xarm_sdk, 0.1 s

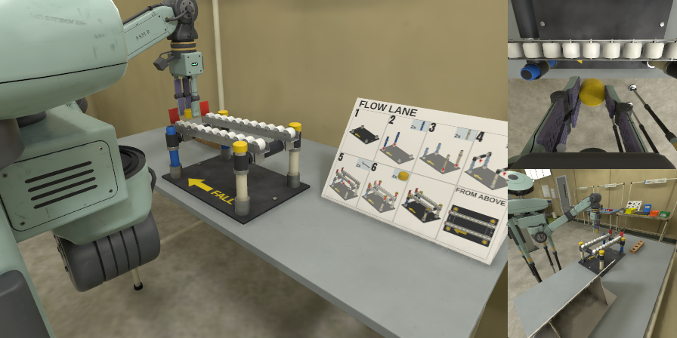R 626 351 255, 0 -1 -100, -3 -100 1, 34. Base. Camera 100 -402 485, 65 64 -42, 69 -72 -2
arm.set_servo_cartesian([625.9, 350.7, 255.4, 179.3, 0.2, -1.9])
arm.set_gripper_position(238)
base.move(0.0, 0.0, 0.0)

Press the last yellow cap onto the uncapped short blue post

arm.set_servo_cartesian([629.3, 404.4, 253.6, 179.9, 0.2, -1.9])
arm.set_gripper_position(4)
base.move(0.1, 0.1, 0.0)
